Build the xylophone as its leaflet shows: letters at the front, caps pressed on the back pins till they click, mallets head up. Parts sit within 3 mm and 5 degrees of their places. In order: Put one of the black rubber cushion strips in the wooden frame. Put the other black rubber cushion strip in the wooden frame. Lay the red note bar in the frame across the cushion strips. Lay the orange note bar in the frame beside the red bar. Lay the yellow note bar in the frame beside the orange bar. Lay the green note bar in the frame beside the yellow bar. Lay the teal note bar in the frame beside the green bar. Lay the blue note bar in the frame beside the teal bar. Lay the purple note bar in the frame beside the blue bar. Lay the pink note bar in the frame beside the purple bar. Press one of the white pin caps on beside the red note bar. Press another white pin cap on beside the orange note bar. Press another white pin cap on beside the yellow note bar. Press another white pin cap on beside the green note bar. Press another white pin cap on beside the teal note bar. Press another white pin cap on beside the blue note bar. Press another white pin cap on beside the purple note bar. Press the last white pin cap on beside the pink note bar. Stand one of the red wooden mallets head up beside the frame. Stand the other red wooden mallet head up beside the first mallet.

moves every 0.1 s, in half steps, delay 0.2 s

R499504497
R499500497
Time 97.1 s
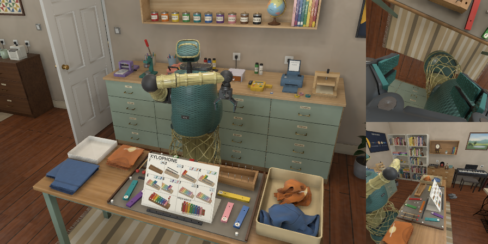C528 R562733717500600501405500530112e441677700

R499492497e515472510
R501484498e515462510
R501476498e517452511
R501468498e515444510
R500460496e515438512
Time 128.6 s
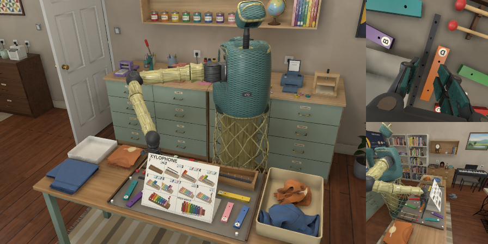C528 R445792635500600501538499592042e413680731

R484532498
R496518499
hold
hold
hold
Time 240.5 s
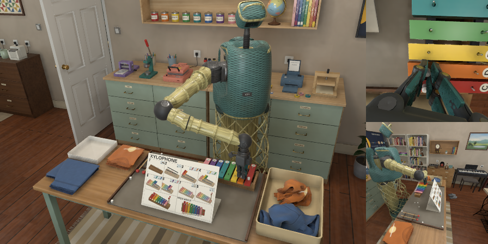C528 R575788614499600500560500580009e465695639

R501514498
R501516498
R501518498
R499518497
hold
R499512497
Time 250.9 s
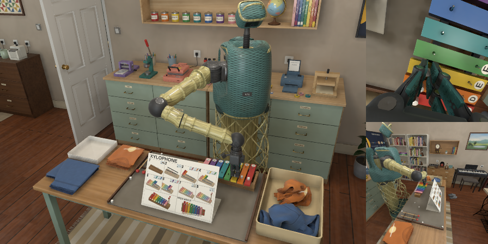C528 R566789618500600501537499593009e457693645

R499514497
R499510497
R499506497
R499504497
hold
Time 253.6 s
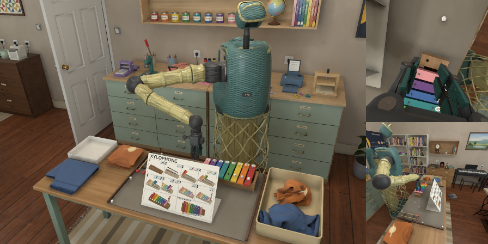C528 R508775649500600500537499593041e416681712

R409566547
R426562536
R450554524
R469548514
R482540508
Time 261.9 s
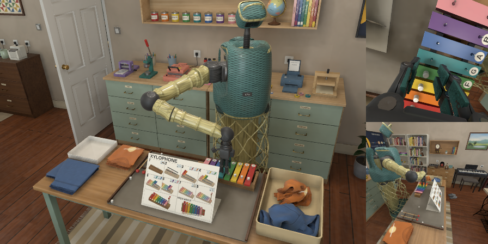C528 R550781624500600501537499593041e443687658

R381496532
R382498530
R384502531
R381504532
R381506532
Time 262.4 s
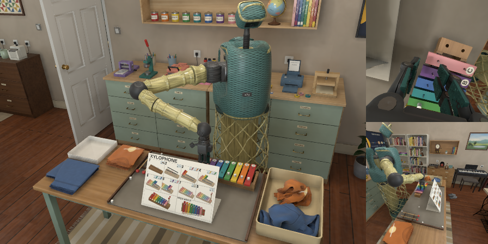C528 R518778633501600501537499593041e423682690

R382508530
R384514531501498503500
R383522533
R386532529
R400552526
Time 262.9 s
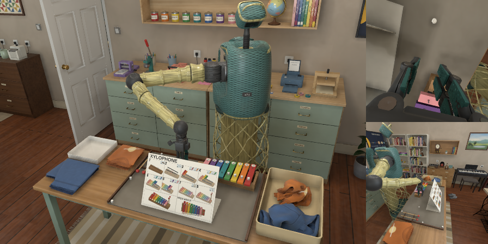C528 R486779643500600501537499593041e413680724

R418566520
R444564511
R467554507
R486544503
R497534501
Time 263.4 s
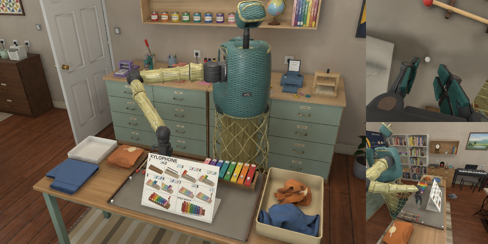C528 R461793650500600501537499593041e412681739

R503518499
R503506497
hold
hold
hold
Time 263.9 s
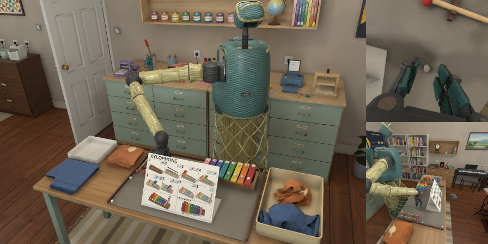C528 R458800651500600501537499593041e412682737

hold
R503500497
R503500497
hold
hold
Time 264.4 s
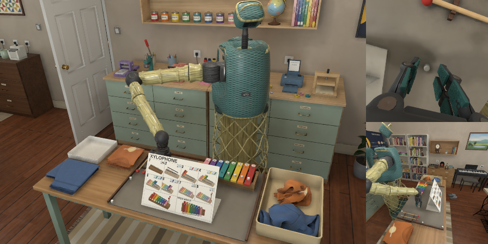C528 R459799651500600501537499593041e412682737

R501504498
R501504498500500500492
R499514497
R499532497
R499540497
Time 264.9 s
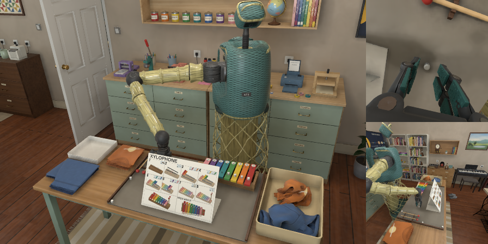C528 R459799651500600501537499593041e412682737

R498538499
R498526499
hold
hold
R501502498502500501467
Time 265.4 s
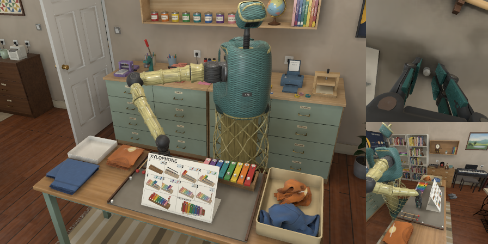C528 R459807651500600501537499593033e413683732

hold
R503502497500500500500
hold
hold
hold
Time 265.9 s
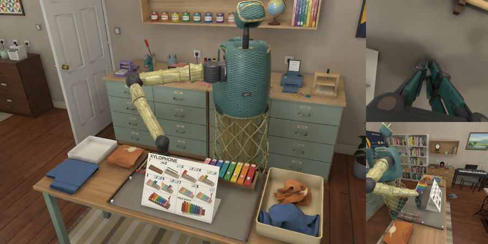C528 R459808651500600501537499593009e413683732

R501498498
R501486498
R503468499
R512448496
R526436493
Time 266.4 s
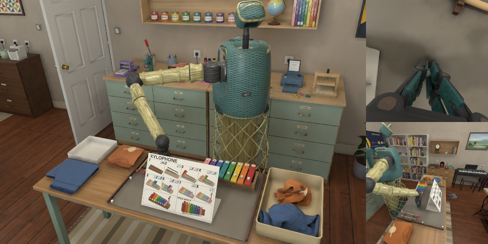C528 R459806651500600501537499593009e413682733

R550432487
R571434482
R583438478
R588442478
R590448477
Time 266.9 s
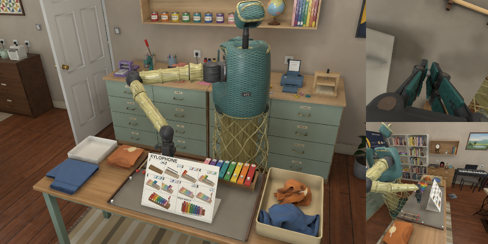C528 R469788648500600501537500593009e412681735

R590452477
R591456475
R594462473501502498500
R594472472
R594480473
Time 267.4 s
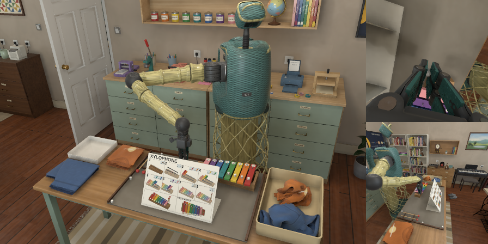C528 R494773642499600501537499593009e415677717

R596490472
R601498470
R604512469
R599524469
R593536469
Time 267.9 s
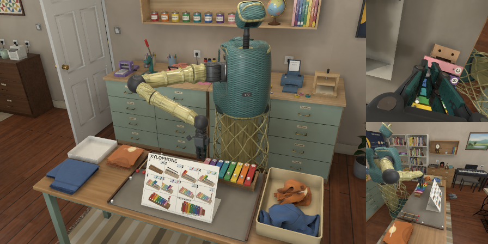C528 R520768635499600501538499593009e424673689

R583544472
R564544477
R544542485
R527538491
R515532495
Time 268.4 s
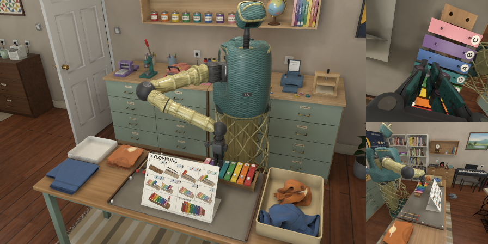C528 R544777628499600502538499593009e440675661

R506518496e473576537
R501508496e468576544
Re477538532
hold
hold
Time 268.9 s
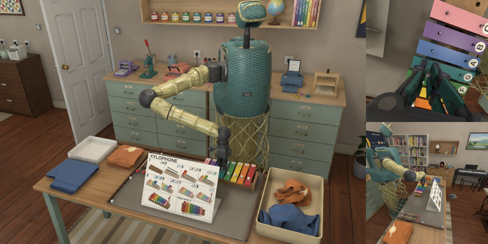C528 R548782627500600502537499593009e442687660

hold
hold
R496504499
hold
R501504498
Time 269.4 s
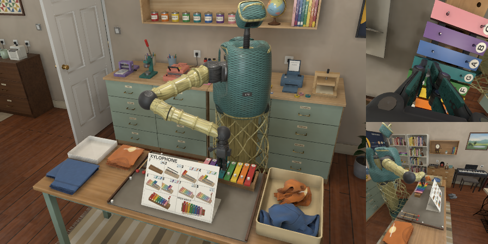C528 R548783627500600501537499593009e441688661

hold
R501504498
hold
R501506498
R501512498
R501514498
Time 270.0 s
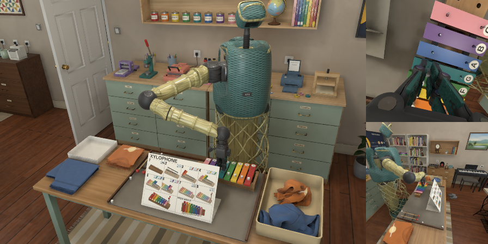C528 R547783627500600501537499593009e441688661

R501514498
R501514498
R501514496
R501514496
R501514498
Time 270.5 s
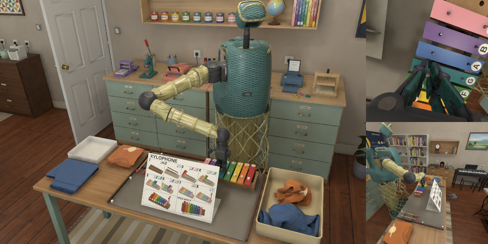C528 R547785627500600501537499593009e441689661

R501514498
R501516498
R501516498
R499516497
R498516499
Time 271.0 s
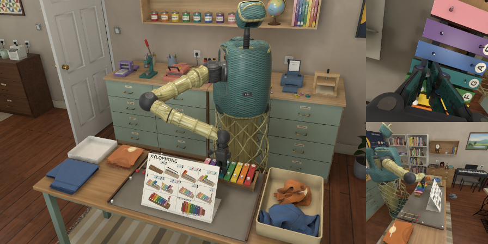C528 R547789627500600501537499593009e442690660

hold
R498514499
R498510499
R498504499
R498502499
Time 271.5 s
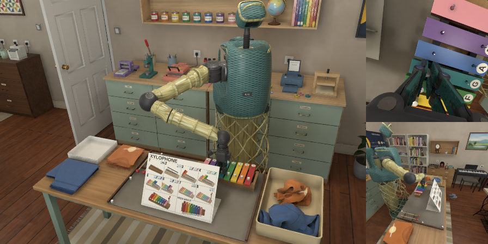C528 R548789627500600501537499593009e442691660

hold
hold
R501502498500500500500
hold
hold
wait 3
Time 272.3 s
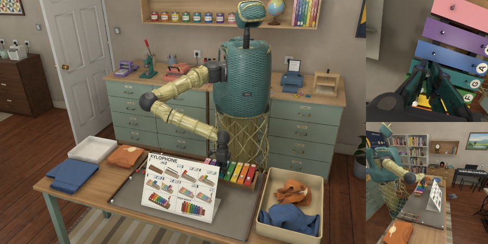C528 R548789627500600501537499593009e442690660

hold
hold
R501502498500500500510
hold
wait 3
R499492497499500502500
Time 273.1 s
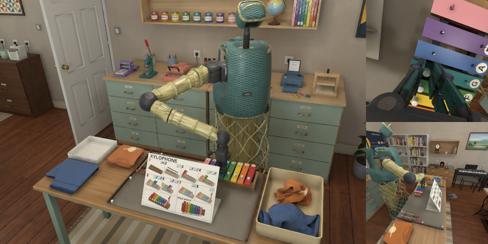C528 R548789627500600501537499593019e442690660

R498476499
R483466506
R459468517502496501522
R431476529502490501500
R407486542500486500500e423478618
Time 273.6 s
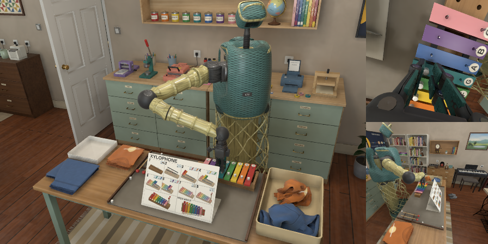C528 R545783628500600501537499593019e440687662

R396494548500484500500e419484640
R390498552502482501500e426482650
R393500551502478501500e434482657
R393502551502478501500e444488665
R393500551501478503500e452490672
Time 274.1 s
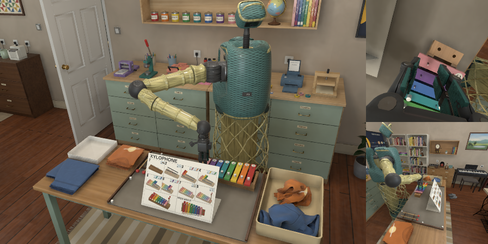C528 R518779641500600501523499597041e423682690

R393504551501476503500
R394504554502474501500
R396506555502474501500
R404514566501476503500
R416524579501476503500
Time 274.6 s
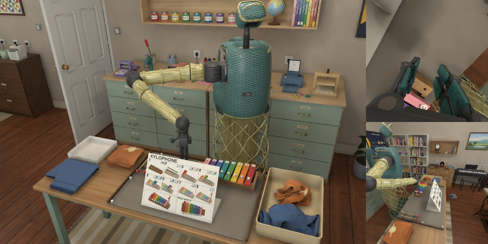C528 R489779656501600501499499600041e413680730

R425530589502476501500e520496672
R432534594502476501500e528486669
R436536595502478501500
R436538595502480501500
R440538591499482502500
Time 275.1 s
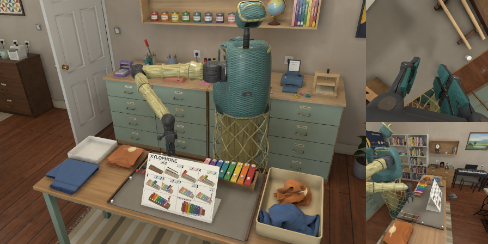C528 R467786680501600501476499597041e415680768

R444540586499484502500
R455536568502488501500
R466530549502492501500
R478526530
R487526518502498501500
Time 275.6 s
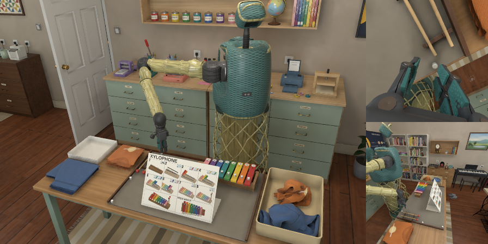C528 R452795703500600501462499593041e423675794

R494520511502498501500
hold
hold
R501502498
hold
R503506497500500500492
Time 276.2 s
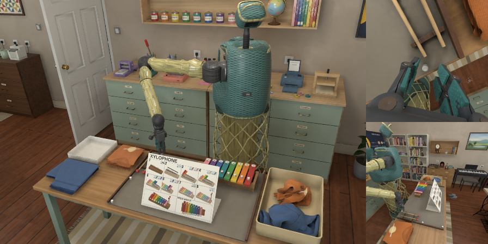C528 R449799707500600501460499592041e424674797

R506520496
R508532497
R505534498
R503526497
R501516498
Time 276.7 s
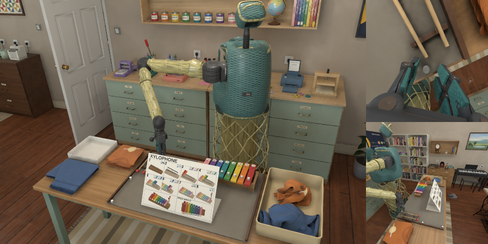C528 R450804707500600501460499592036e423675794

hold
hold
R503500499500500500467
hold
hold
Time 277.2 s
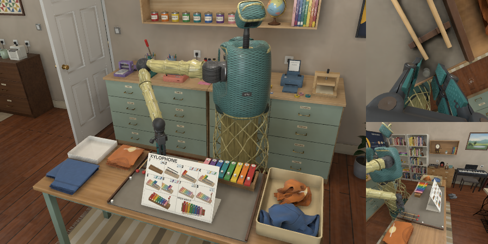C528 R450807707500600501460499592033e422676792

hold
hold
hold
R503498499
R501486498
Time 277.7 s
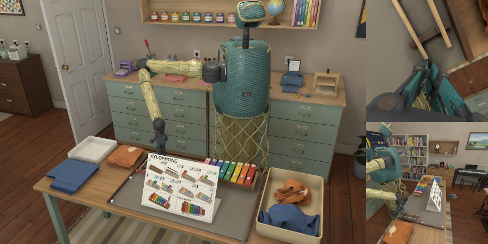C528 R450806707500600501460499592009e422676792

R504470495
R512454485500498500500
R523446468500496500500
R535452443500494500500
R548460424500492500500
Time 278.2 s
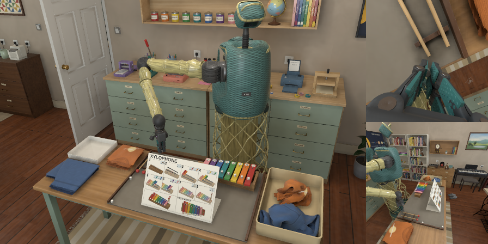C528 R451798705500600501459499591009e423674795

R551466417502490501500
R552468415500488500500
R553472417500488500500
R551474417500488500500
R551474417501486498500
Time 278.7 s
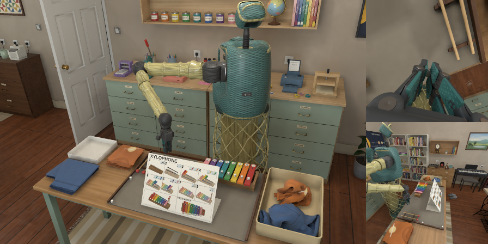C528 R464787685499600501451499587009e417677779

R555474418501486498500
R563476425500486500500
R574482436500486500500
R585488445498486499500
R589496451498486499500
